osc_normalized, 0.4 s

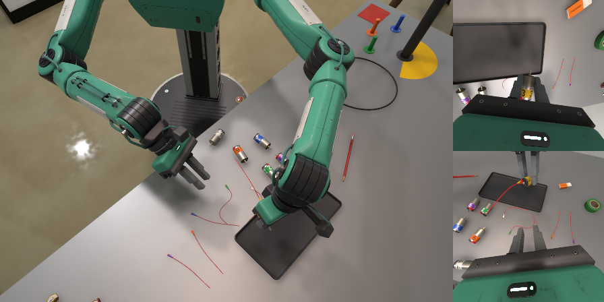R 721 198 128, 29 66 -69, 96 -23 17, 20. L 790 365 105, 9 -20 -98, 65 -73 21, 24. Camera 1028 307 814, -50 -8 -86, -15 99 0

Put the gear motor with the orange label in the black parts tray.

[0.234, -0.043, -0.120, -0.097, 0.174, -0.400, 0.63, 0.211, 0.143, -0.083, 0.313, -0.073, 0.198, 1.00]
